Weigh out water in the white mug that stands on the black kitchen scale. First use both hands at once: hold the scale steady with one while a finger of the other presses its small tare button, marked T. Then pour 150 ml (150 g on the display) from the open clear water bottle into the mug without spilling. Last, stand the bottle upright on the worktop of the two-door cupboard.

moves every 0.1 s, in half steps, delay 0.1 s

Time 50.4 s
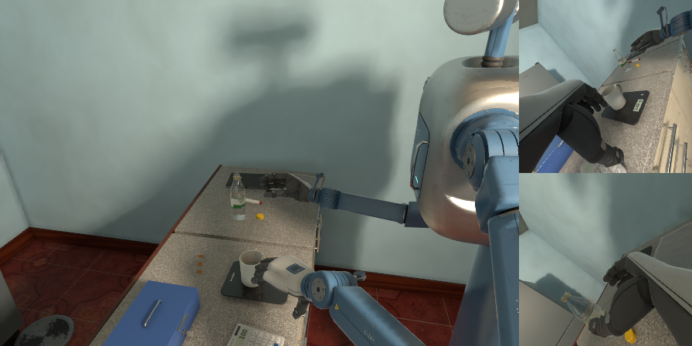C527 R502690596401505487487498599095t521508677i530625678m506625678r482625672l461627655e667689532 L512694444480594528554534423108t521498677i530369678m506369678r482368673l461366652e585628304

hold
hold
R503498501
hold
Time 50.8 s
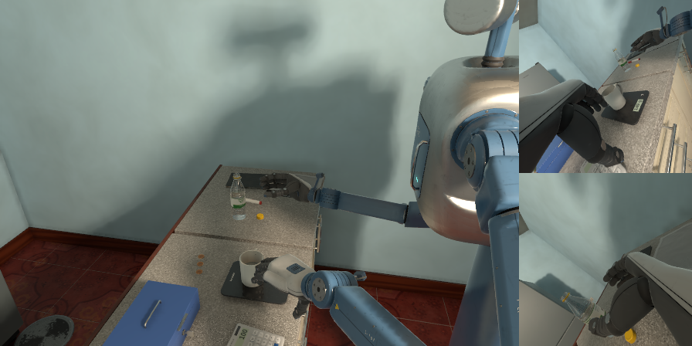C527 R502690596401505487487498599095t521508677i530625678m506625678r482625672l461627655e667689532 L512694444480594528554534423108t521498677i530369678m506369678r482368673l461366652e585628304

hold
hold
hold
hold
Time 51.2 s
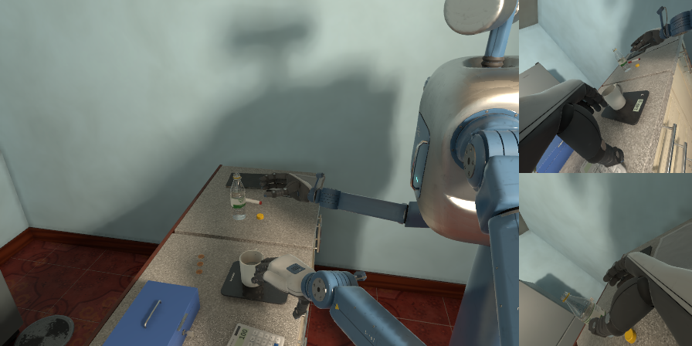C527 R502690596401505487487498599095t521508677i530625678m506625678r482625672l461627655e667689532 L512694444480594528554534423108t521498677i530369678m506369678r482368673l461366652e585628304

hold
hold
hold
hold
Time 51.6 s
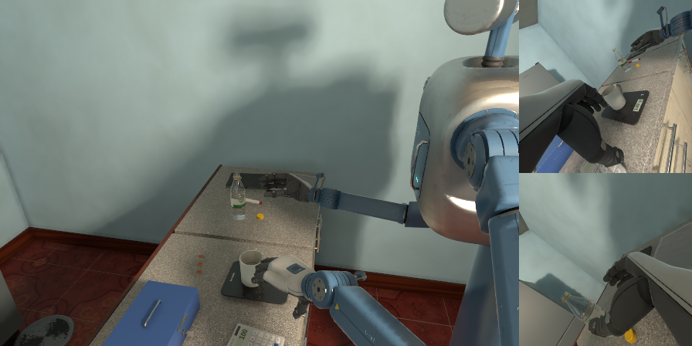C527 R502690596401505487487498599095t521508677i530625678m506625678r482625672l461627655e667689532 L512694444480594528554534423108t521498677i530369678m506369678r482368673l461366652e585628304

done
